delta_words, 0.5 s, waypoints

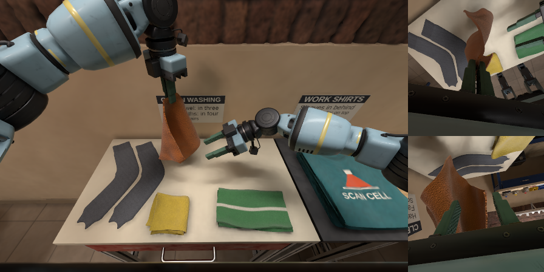R 16 405 358, -87 49 -7, 9 1 -100, 56. L -98 236 406, 0 100 1, 74 1 -67, 4. Base. Head 0 44. Camera 1411, 0 69 72, 100 0 0

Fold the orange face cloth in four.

R left 77 up 13 near 20 ccw 3 L right 0 tipaway 0 close 1 B500500500
